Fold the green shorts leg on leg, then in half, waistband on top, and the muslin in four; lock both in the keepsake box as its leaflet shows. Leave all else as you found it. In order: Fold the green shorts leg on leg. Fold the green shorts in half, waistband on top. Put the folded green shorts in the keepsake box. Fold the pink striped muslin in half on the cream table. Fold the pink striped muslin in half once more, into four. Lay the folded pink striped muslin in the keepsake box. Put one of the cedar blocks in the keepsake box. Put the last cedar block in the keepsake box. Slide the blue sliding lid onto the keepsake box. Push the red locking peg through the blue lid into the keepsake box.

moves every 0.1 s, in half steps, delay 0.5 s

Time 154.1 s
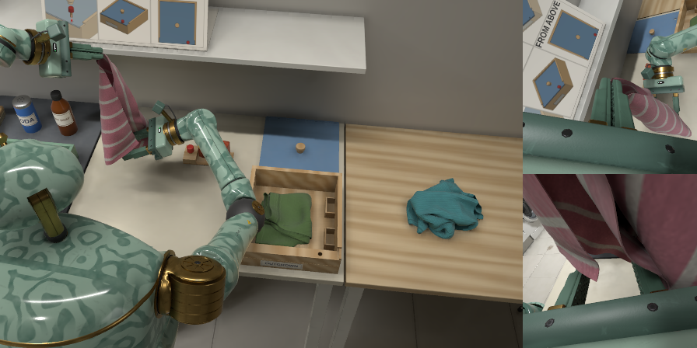C550 R407757487406531489488500599056e491753430 L410678486567550554504571429002e317695453

R500498486
R503498490
R501498494
hold
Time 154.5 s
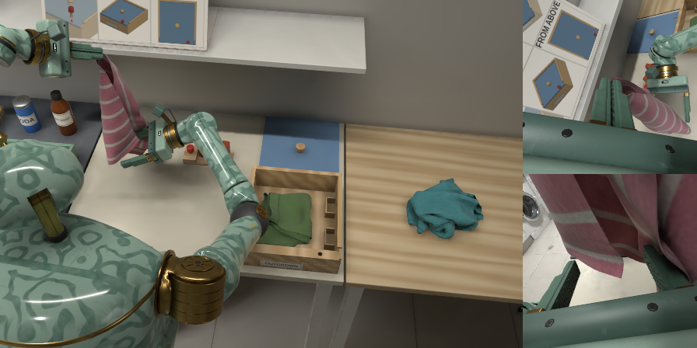C550 R408757485406531489488500599081e493754428 L410678486567550554504571429002e317695453

hold
R500500498
hold
hold
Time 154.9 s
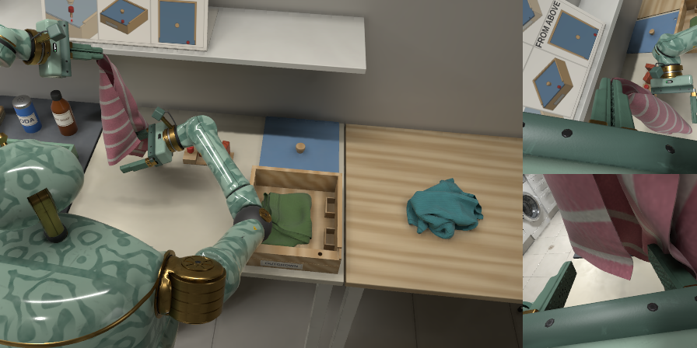C550 R408757482406531489488500599090e495756426 L410678486567550554504571429002e317695453

R500494498
R500488498
R500484500
R500482500
R500482500
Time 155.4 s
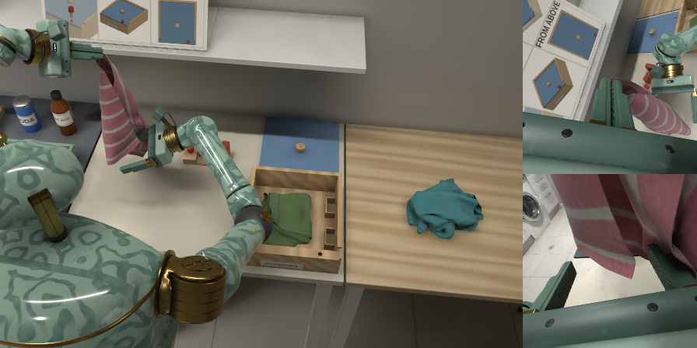C550 R408757482406531489488500599090e495756426 L410678486567550554504571429002e317695453

R500486498
R500492498
hold
hold
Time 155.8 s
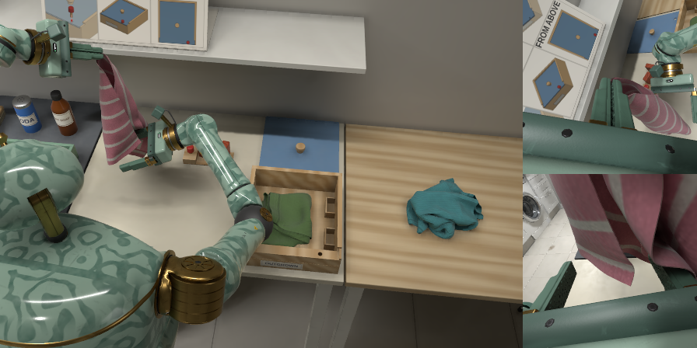C550 R408755482406531489488500599090e495755427 L410678486567550554504571429002e317695453

hold
hold
hold
hold
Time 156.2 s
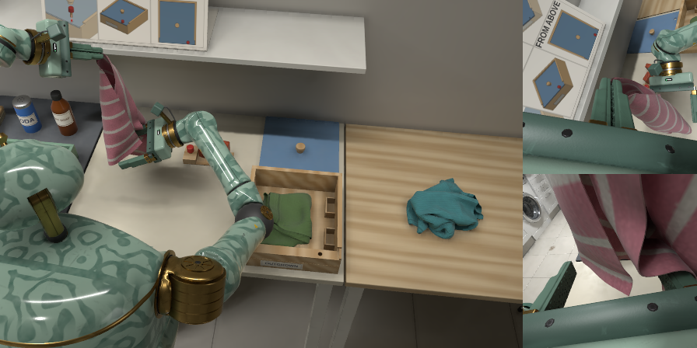C550 R408752481406531489488500599090e496754427 L410678486567550554504571429002e317695453

hold
hold
hold
hold
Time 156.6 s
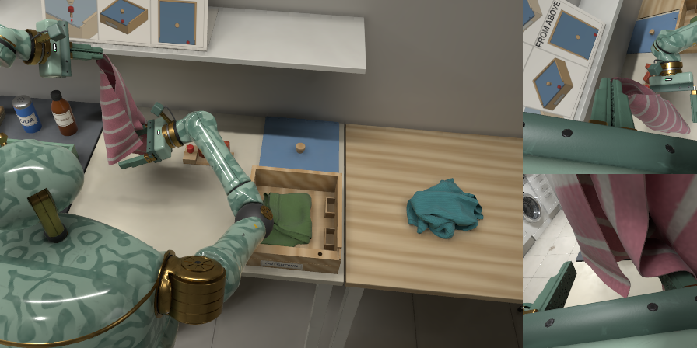C550 R408752481406531489488500599090e496754427 L410678486567550554504571429002e317695453

hold
R500498502500500500494
R503498504500500500486
R503498506
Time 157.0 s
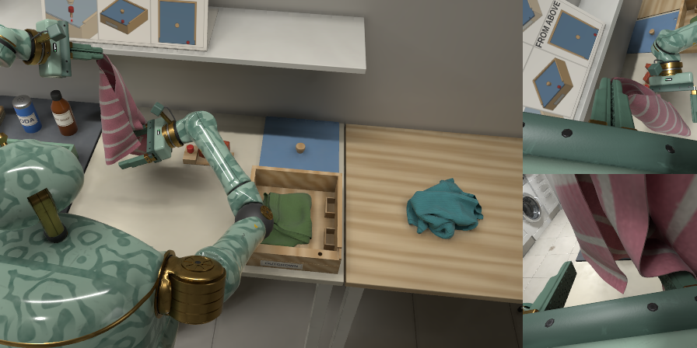C550 R408752481406531489488500599090e496754427 L410678486567550554504571429002e317695453

R503496508500500500492
R501496508
R501498508500500500490
R503498508
R503496510500500500490
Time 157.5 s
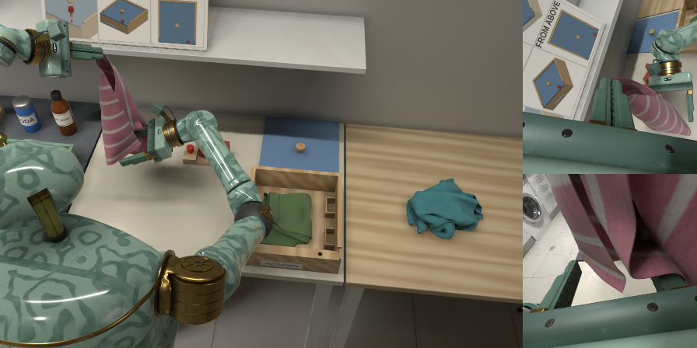C550 R408752482406531489488500599076e495754428 L410678486567550554504571429002e317695453

R503498510500500500490
R503498510500500500492
R503498508
R501496506502500500493
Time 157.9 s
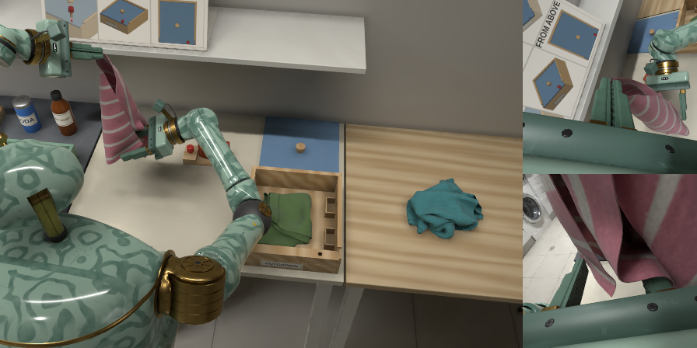C550 R409752484406531489488500599058e494753429 L410678486567550554504571429002e317695453

R501496506
R501498506
R501498504
hold
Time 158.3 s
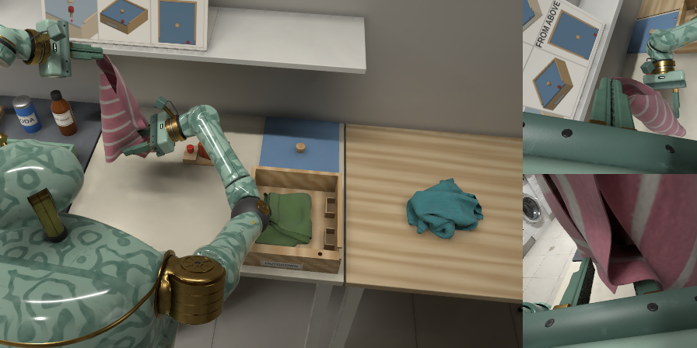C550 R410752486406531489488500599040e493751430 L410678486567550554504571429002e317695453

hold
hold
hold
hold
